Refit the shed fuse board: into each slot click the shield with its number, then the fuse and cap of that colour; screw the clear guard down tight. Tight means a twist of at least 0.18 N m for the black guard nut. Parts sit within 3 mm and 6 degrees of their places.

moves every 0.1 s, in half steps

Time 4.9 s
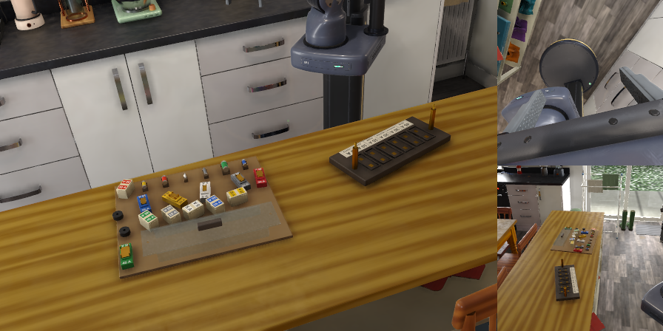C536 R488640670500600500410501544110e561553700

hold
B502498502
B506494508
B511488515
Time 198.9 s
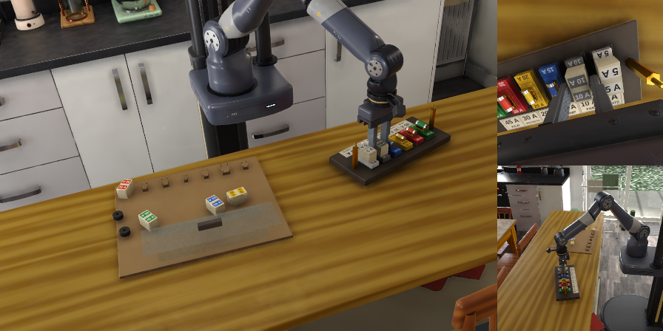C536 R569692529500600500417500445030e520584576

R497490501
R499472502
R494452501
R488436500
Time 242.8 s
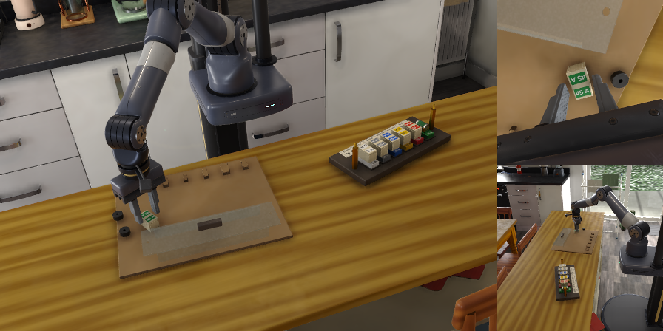C536 R425697480500600500427500432036e447597550

R501518503
R501512503
R501508503
hold
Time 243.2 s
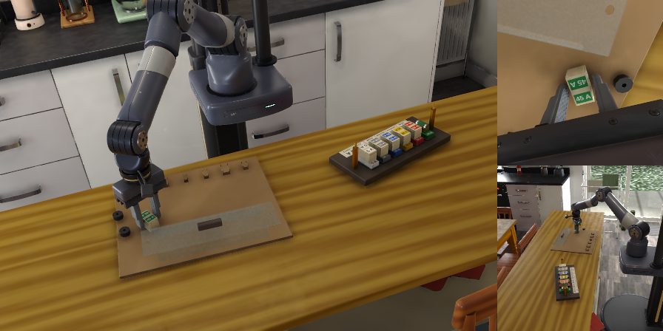C536 R425700480500600500427500432036e447598549

hold
R499498502500500500464
hold
hold
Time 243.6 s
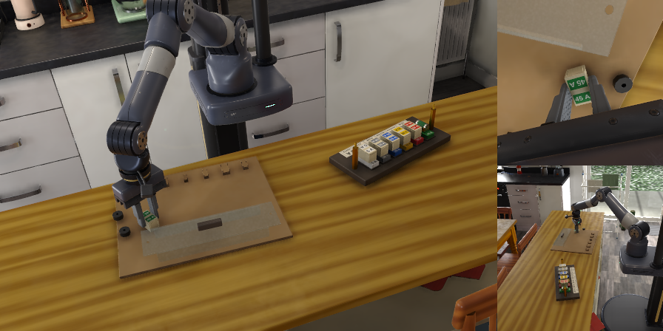C536 R425700480500600500427500432026e447598549

hold
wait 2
R503482502
R511464505
R535458516
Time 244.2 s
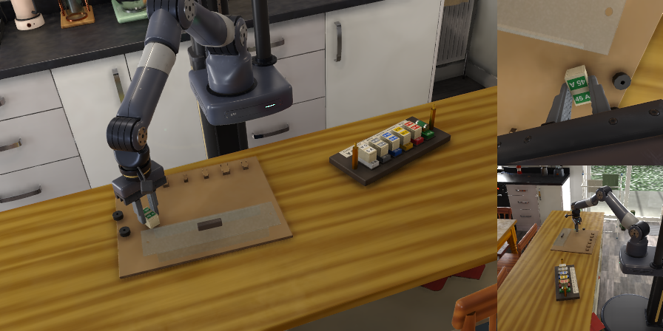C536 R426696480500600500427500432025e448596550

R562462526
R585470534
R598476540
R601482543501502498500
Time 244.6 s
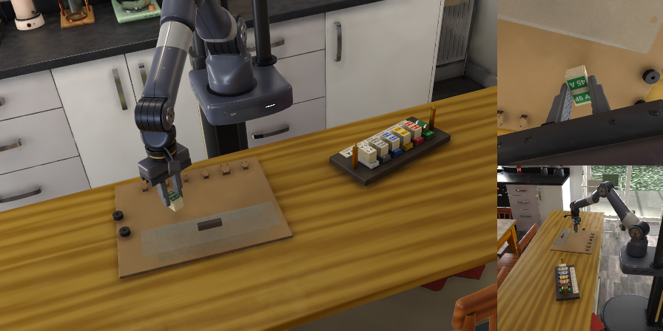C536 R443690487500600500427499432025e457585557

R603484544
R604488542500502500500
R602490541500504500500
R604490542501504498500
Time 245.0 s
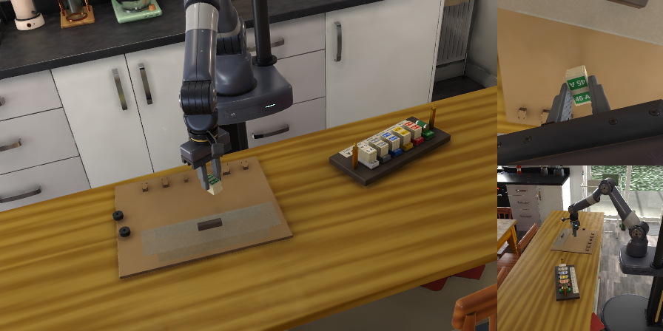C536 R466687496499600500425499434025e469577563

R601490543501504498500
R600490541
R602490541500504500500
R604490542
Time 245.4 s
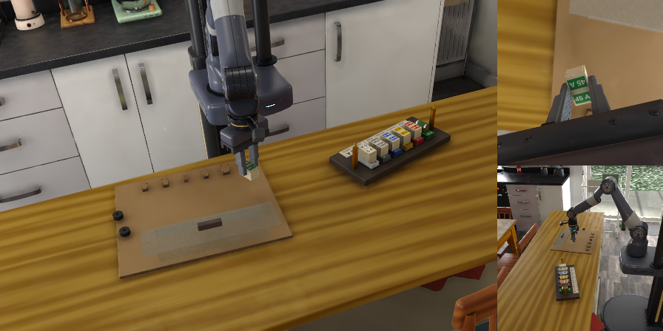C536 R488685506499600500423499436025e479572569

R604490542499504497500
R600490541499504497500
R601490543501504498500
R603490544501504498500
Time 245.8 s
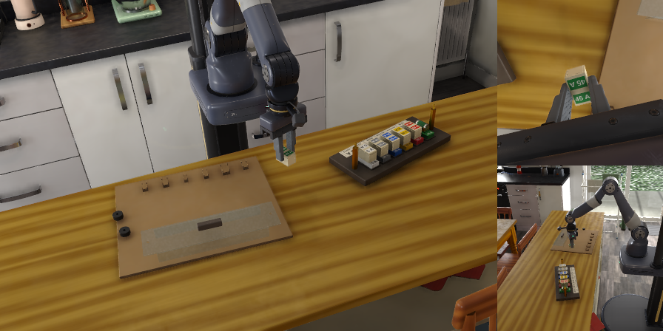C536 R511683515500600500421500438025e489570575

R601490540500506500500
R601490540
R601490543501504498500
R601490543499504497500
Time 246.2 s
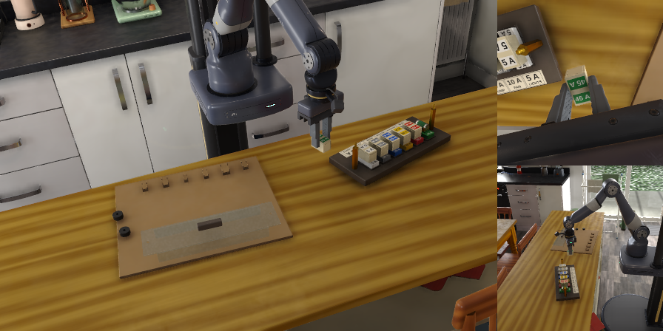C536 R534681524499600500419499441025e499570579

R601490543499504497500
R601490543501504498500
R600490541
R600490541500502500500
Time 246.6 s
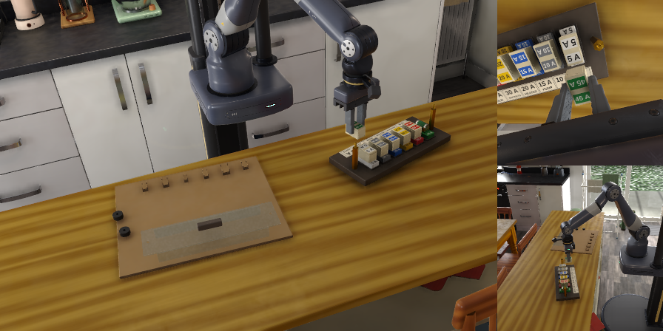C536 R557679533500600500418500443025e510573583

R601492543500504500500
R600492541
R600494541
R600496541499502497500
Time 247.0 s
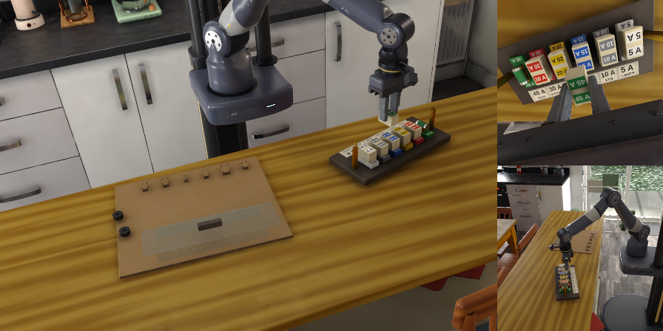C536 R580678542499600500417499445025e521578586

R597500542
R586506537
R573512531
R549520520
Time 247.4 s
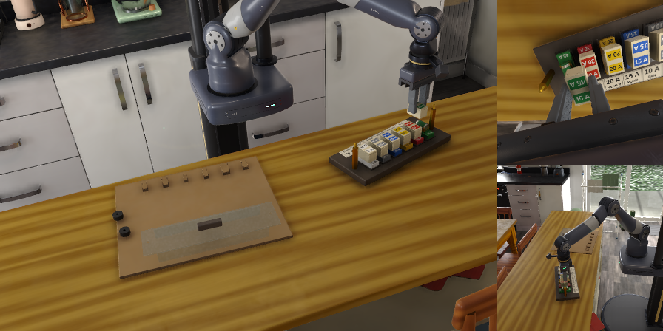C536 R600680550500600500416499446025e533587589

R526524512
R508518505
R501510503
hold
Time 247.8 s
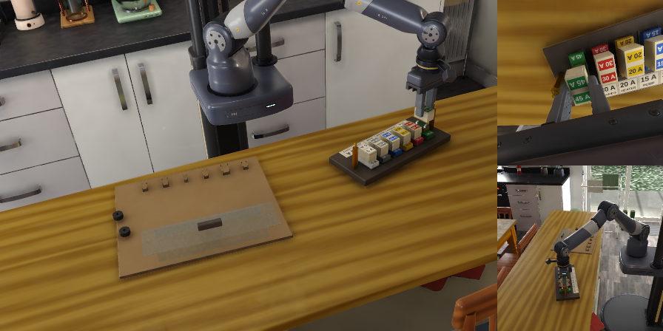C536 R603684552500600500416500446025e536590588

hold
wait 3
R496498499
hold
R496498499
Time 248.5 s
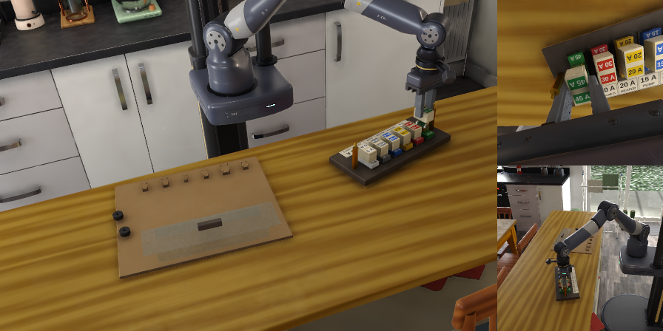C536 R603684551500600500416500446025e536590588

hold
hold
R497506501
R497516501
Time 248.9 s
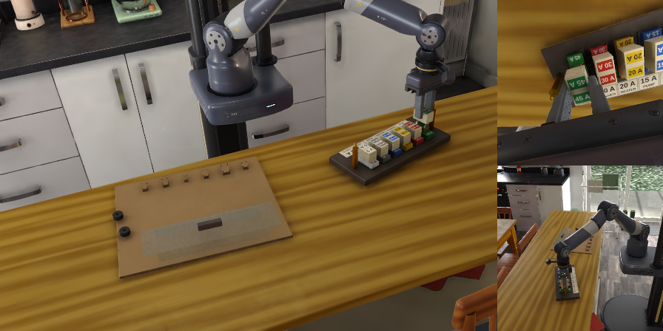C536 R603685551500600500416500446025e536590588

R497518501
R499516502
R499514502
R497512501
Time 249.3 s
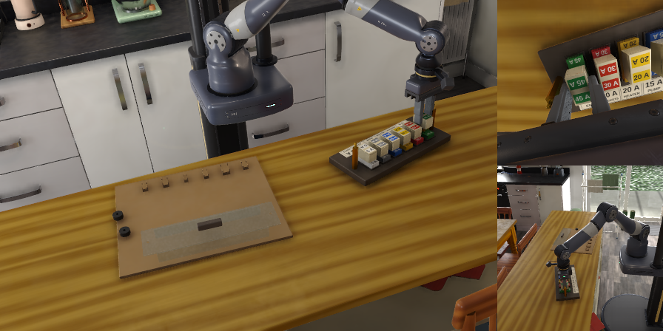C536 R603689551500600500416500446025e537592588

R497506501
hold
hold
R497504501
R497510501500498500500
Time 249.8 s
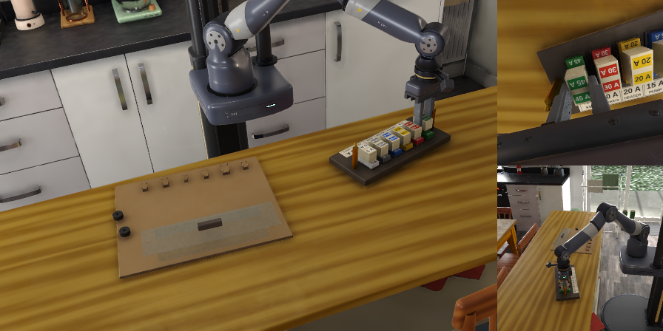C536 R603690551500600500416500446025e537593587

R497512501
R499510502
hold
hold
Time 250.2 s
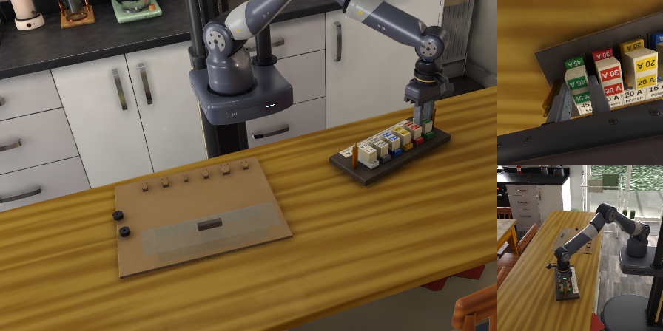C536 R603692551500600500417500445025e538594587

R497516501
R497528501
R497536501
R497540501
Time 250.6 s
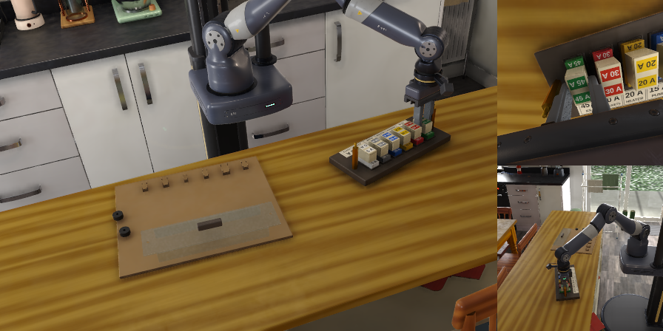C536 R603693551500600500417500445025e538594587

hold
hold
R497526501
R497512501
R497504501
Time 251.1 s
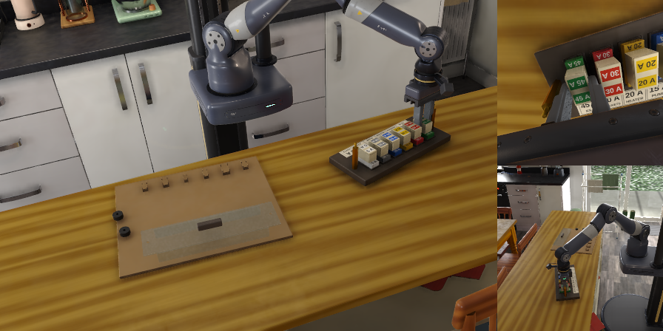C536 R603693551500600500417500445025e538594587

R497496501
R497494501
hold
hold
R499494502500500500510
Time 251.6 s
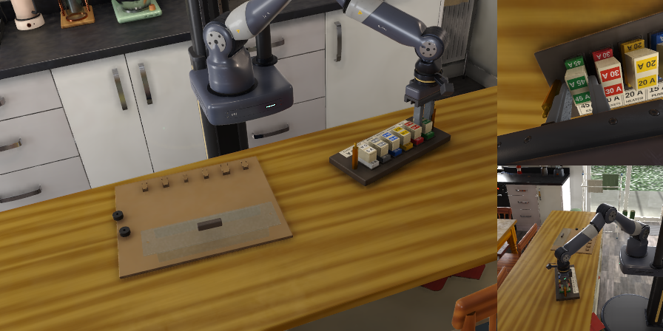C536 R603693551500600500417500445025e538594587

R499494502500500500505
hold
hold
hold
hold
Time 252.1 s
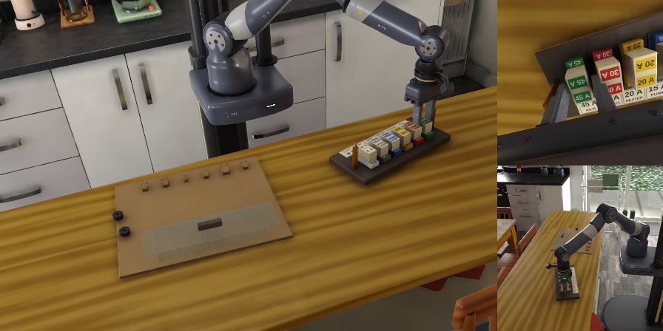C536 R603692551500600500417500445035e538594587

hold
hold
R497488501
R497472501
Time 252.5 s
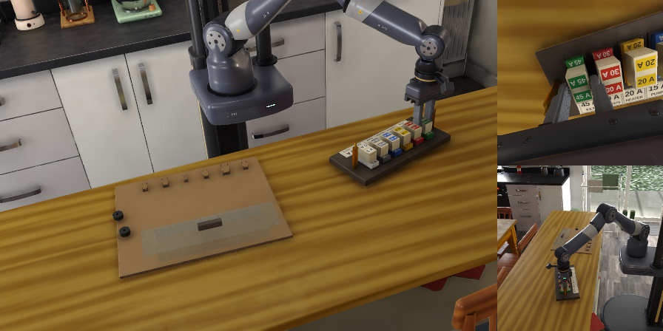C536 R603691551500600500417500445030e537593587

R489454495
R473444487
R453444474500502500500
R431456459
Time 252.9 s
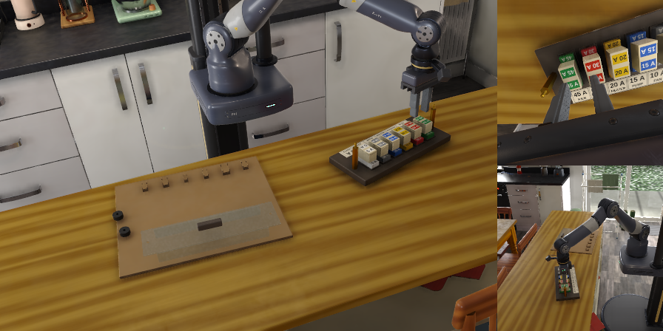C536 R598680548500600500416500445030e532586588

R416470450500502500500
R408480447500504500500
R406488446500506500500
R406494446500506500500
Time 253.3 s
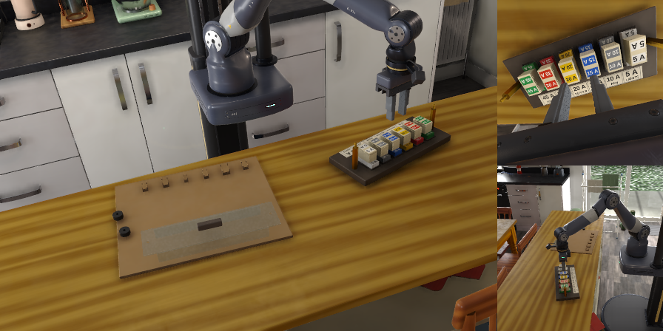C536 R579676537500600500415500448030e520579584

R406498446500508500536
R408500447499508502500
R408500447499508502500
R406500446500510500500
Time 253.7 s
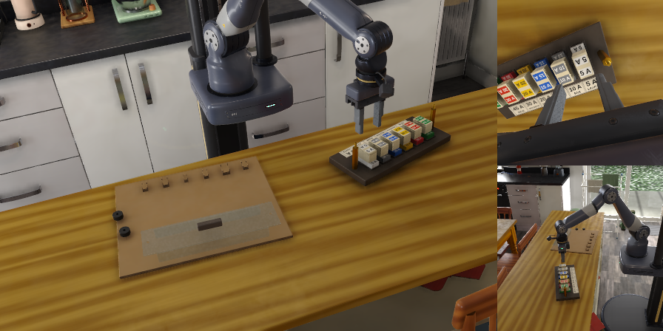C536 R558676524500600500412500453050e510575579

R406500446500510500500
R408500447499510502500
R408500447499510502500
R408500447500510500500
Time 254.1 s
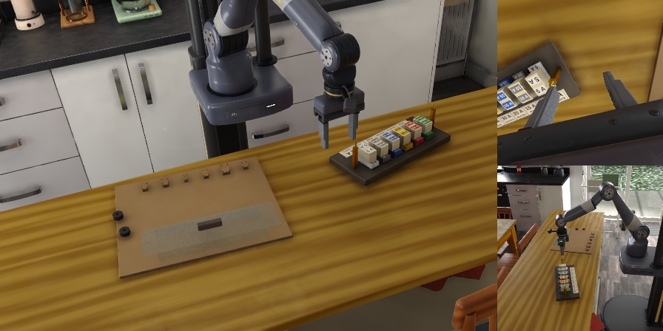C536 R538676512500600500408500460066e501574574

R406502446500510500500
R408502447500510500500
R406500446499510502500
R407500449499510502500
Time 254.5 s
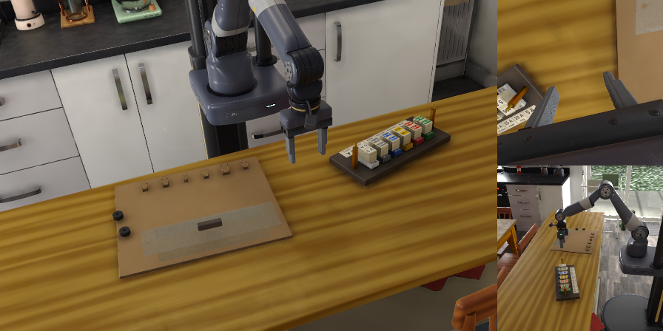C536 R518677500500600500406500467066e492576568

R407502449500508500500
R406502446500508500500
R408500447499508502500
R410502448499508502500
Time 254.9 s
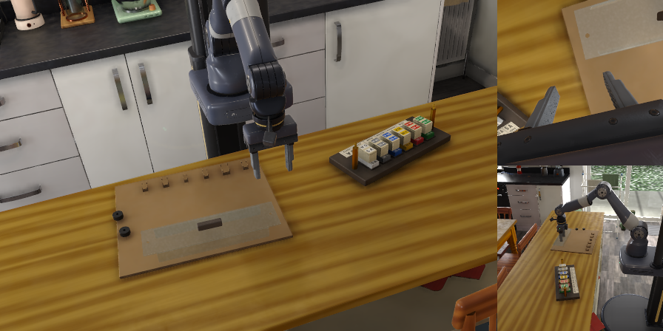C536 R498677488500600500404500473066e483580561

R410504448
R408504447500504500500
R407506449500504500500
R411510449499504502500
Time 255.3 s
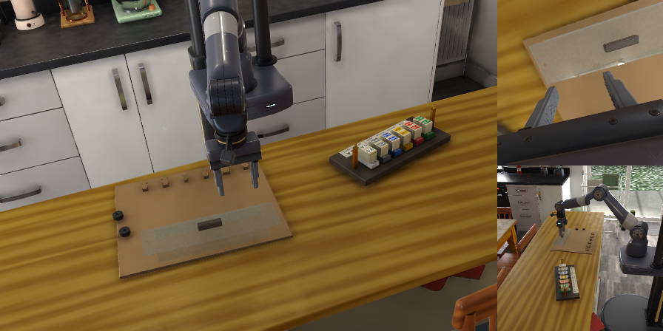C536 R478679476500600501403501477066e474588553

R421516456
R435522464
R454524475
R477522487
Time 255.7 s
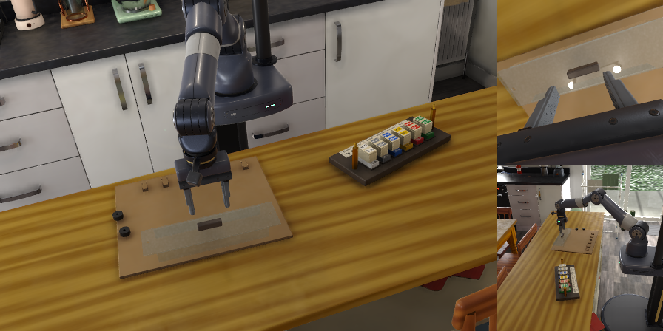C536 R463683467500600501403500478066e467597546

R491516496
R497508501
hold
hold
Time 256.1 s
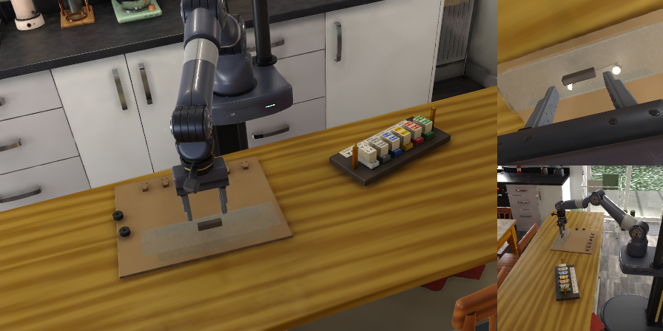C536 R462686466500600500403500478066e467599545

hold
hold
hold
R501498503
R502498504
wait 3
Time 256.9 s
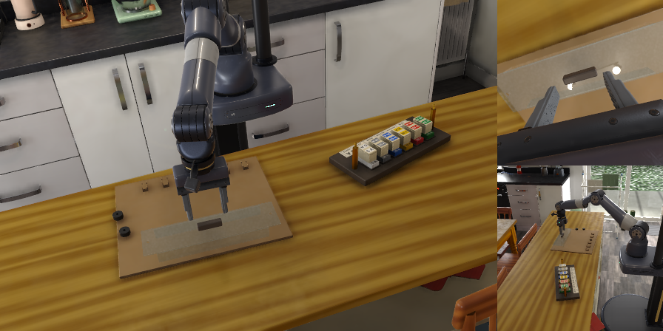C536 R463686466500600500403500478066e467598546

R500512500
R500524500498498499500
R500528500
R499524502
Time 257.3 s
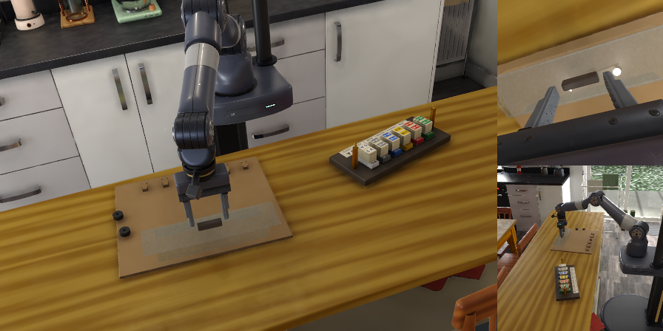C536 R463691466500600500403500477066e467600545

R501520503
R501514503
R501506503
R499502502
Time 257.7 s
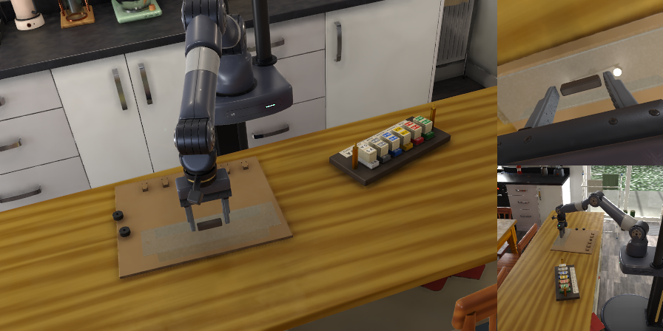C536 R463694466500600500403500477066e467601544

R499500502
R499500502500500500460
R501498503500500500460
R499498502500500500460
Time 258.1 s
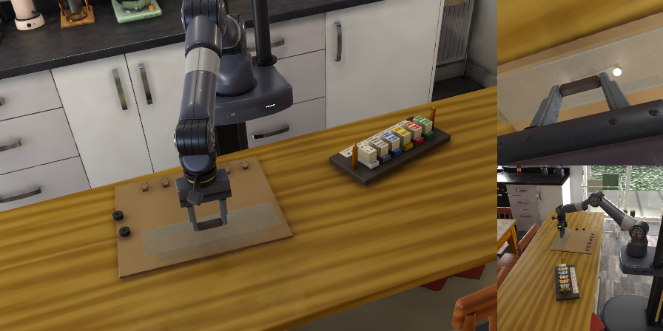C536 R463694466500600500403500477056e467602544

R499498502500500500460
R499498502500500500490
R501498503500500500490
R501498503500500500490
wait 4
R502480501
R508462505
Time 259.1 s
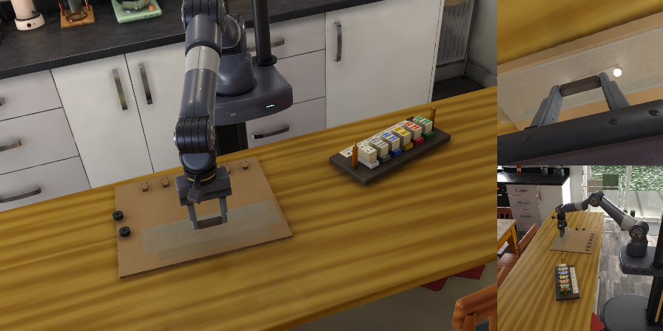C536 R463691466500600500403500477055e467601544

R532454521
R555456536
R576460545500496500500
R587466553501494498500
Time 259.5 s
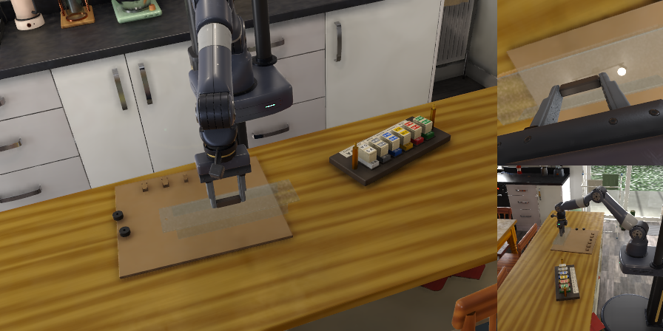C536 R477683474500600500403500475055e473591550

R592472556501494498500
R591474558500494500500
R591478558500492500500
R592480556500490500500
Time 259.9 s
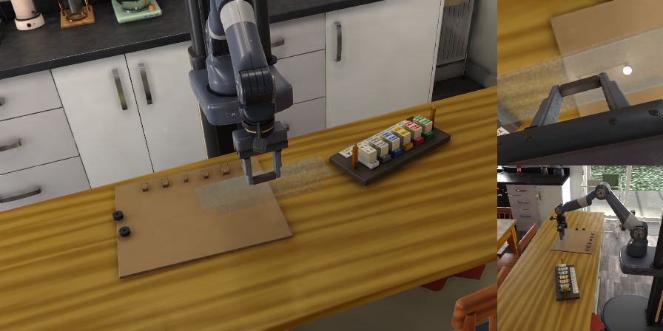C536 R497678487500600500405500470055e482581559

R592480556501488498500
R591478558501488498500
R591478558500488500500
R592480556500488500500
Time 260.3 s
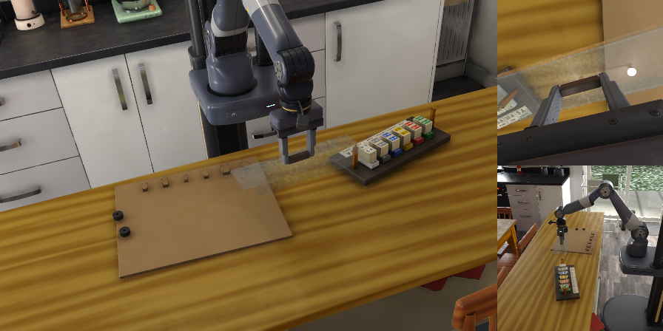C536 R518674499500600500408499461055e491576568

R592480556501488498500
R591480558501488498500
R593480559500488500500
R591478558500490500500
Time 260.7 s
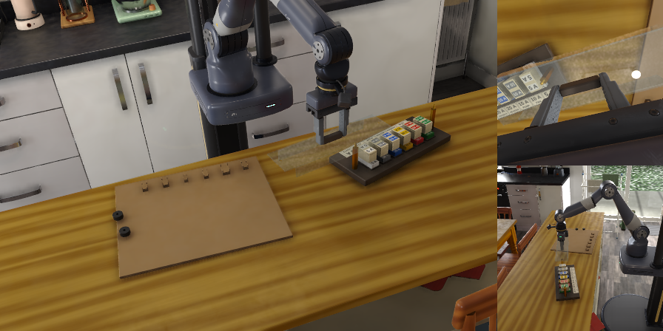C536 R539670512499600500412499453055e499573575

R591478555501490498500
R590480556501490498500
R591484558498492499500
R591488558498494499500
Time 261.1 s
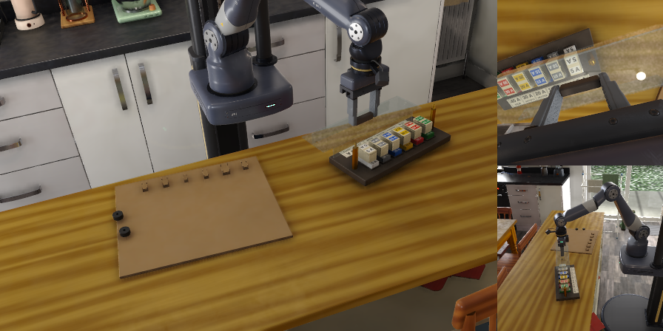C536 R559667524500600499415499447055e508573581

R591494558501496498500
R589500554501496498500
R578514549
R562526541
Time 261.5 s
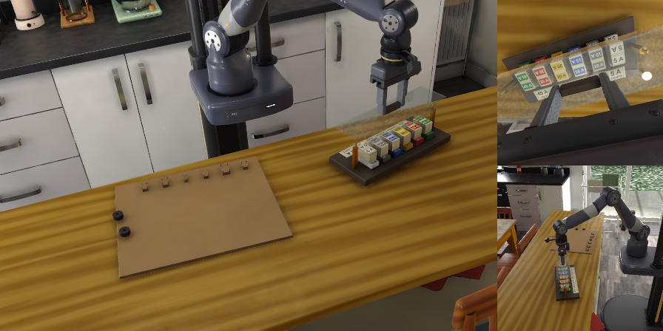C536 R578669535500600500416500445055e517576585

R537532524
R514530512
R502522504
R499508502
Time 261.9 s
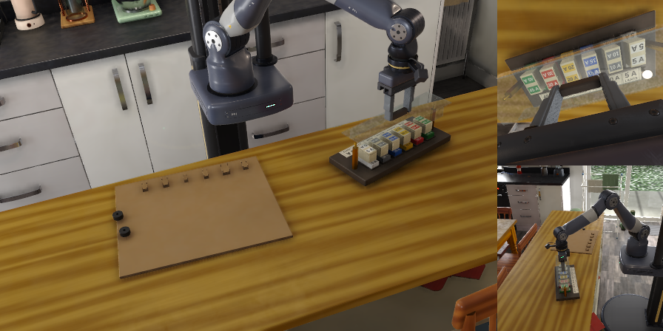C536 R582675538500600500416500445055e522580584

hold
R497498501
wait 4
R494498501
hold
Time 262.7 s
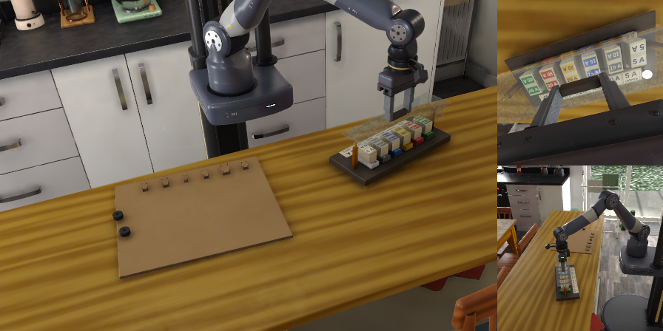C536 R582675537500600500416500445055e522580584

hold
R497496501
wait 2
R497502501
R497508501
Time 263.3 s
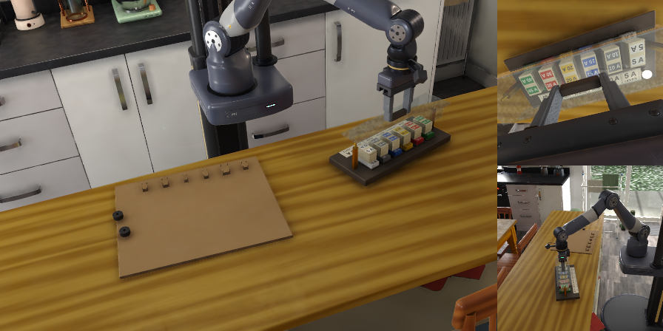C536 R581675537500600500416500445055e522580584

R496512502
R496512502
R499512502
R499512502
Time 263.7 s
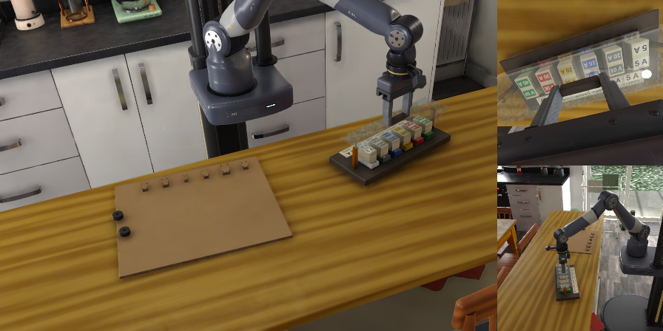C536 R581679537500600500416500445055e523581583

R497512501
R497512501
R497506501
hold
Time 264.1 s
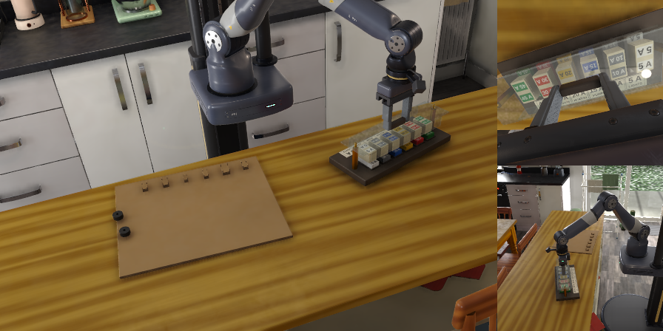C536 R581682537500600500416500445055e523582583

R499498502
hold
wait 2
R497498501500500500510
R497498501500500500508
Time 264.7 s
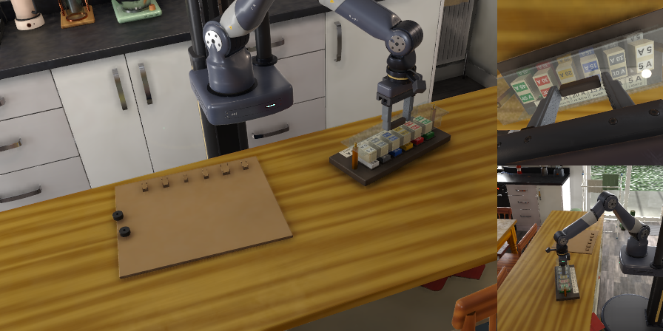C536 R581682537500600500416499445065e524582583

hold
hold
R497490501
R496474502
R481464497
